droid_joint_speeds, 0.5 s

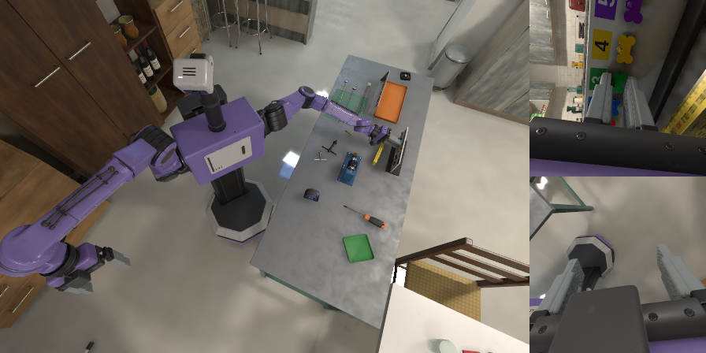R joints 159 -12 -64 80 79 -122 -18, 412 -458 458, 20 8 -98, 9 -99 -7, 94. L joints 125 126 49 80 21 -1 -39, 365 825 70, 79 57 -23, -19 -13 -97, 18. Torso joints 744. Base. Camera 660 -125 1119, -40 21 -89, 49 87 -1

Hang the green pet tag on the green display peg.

[0.00, 0.00, 0.00, 0.00, 0.00, 0.00, 0.00, 0.00, 0.00, 0.00, 0.00, 0.00, 0.00, 0.00, 0.00, 0.73, 0.000, 0.000, 0.000, 0.000]
